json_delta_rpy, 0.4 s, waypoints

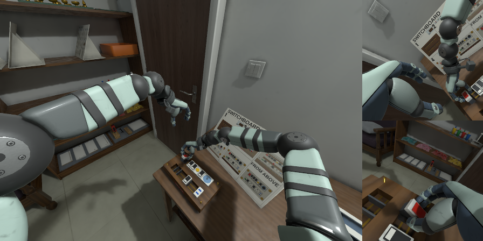R 553 -163 852, -23 41 -88, 90 43 -3, 31, tips 13 18 105, 20 61 105, 5 61 105, -8 34 56. L 536 -127 1115, 0 0 -100, -43 90 -1, 54, tips 12 -6 105, 20 -73 105, 5 -72 106, -8 -34 55. Base. Camera 140 -25 1414, 78 -21 -59, -26 -97 0

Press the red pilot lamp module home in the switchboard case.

{"right": {"position": {"x": -0.5, "y": 1.1, "z": -3.1}, "rotation": {"roll": 0.1, "pitch": -0.1, "yaw": 0.0}, "grip": 0.29, "thumb": {"thumb_x": 0.0, "thumb_y": 6.0, "thumb_z": 0.0}, "index": {"index_x": 0.0, "index_y": -5.0, "index_z": 0.0}, "middle": {"middle_x": 0.0, "middle_y": -5.0, "middle_z": 0.0}, "ring": {"ring_x": 0.0, "ring_y": -0.6, "ring_z": -0.4}}, "left": {"position": {"x": 0.0, "y": -0.2, "z": -0.3}, "thumb": {"thumb_x": 0.2, "thumb_y": -1.0, "thumb_z": 0.1}, "index": {"index_x": 0.0, "index_y": -0.1, "index_z": 0.0}, "middle": {"middle_x": -0.1, "middle_y": 0.0, "middle_z": 0.2}, "ring": {"ring_x": 0.0, "ring_y": 0.0, "ring_z": 0.1}}, "base": {"forward": 0.2, "left": -0.1, "turn_left": 0.0}}
